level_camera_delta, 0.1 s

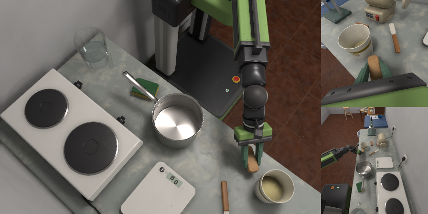R 310 987 211, 11 78 -62, -99 0 -17, 35. Camera 1852, -1 92 39, 100 1 0

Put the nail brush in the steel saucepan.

R500471500499500500490
